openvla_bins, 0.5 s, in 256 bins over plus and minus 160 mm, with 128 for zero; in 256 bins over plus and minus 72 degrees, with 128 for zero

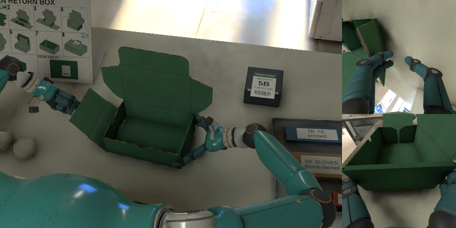R 37 82 1293, -85 9 51, 30 -72 62, 126, tips 0 -91 134, 12 96 133, -12 88 137. L -319 -11 1354, 66 52 54, -69 13 71, 25, tips 0 22 146, 12 -20 147, -12 -20 147. Base. Camera 1061, -6 -66 -75

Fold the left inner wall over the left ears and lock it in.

128 128 128 128 128 128 255 128 128 128 128 129 127 128 128 128 137 122 117 129 124 130 87 128 136 128 128 121 128 128 120 128 128 128 128
